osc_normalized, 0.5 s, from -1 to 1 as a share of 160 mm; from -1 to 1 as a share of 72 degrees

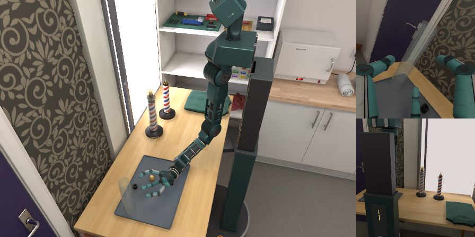R 349 361 164, 76 65 0, 65 -76 0, 101, tips 0 -59 152, 51 29 153, -51 29 152. Base. Camera -56 1059 1271, 23 -73 -64, -96 -29 -1

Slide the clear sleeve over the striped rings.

[0.172, 0.137, 0.002, 0.004, 0.000, -0.003, -0.35, 0.000, 0.009, 0.001, -0.006, -0.004, 0.001, 0.000, 0.000, 0.000, 0.000, 0.000, 0.000]
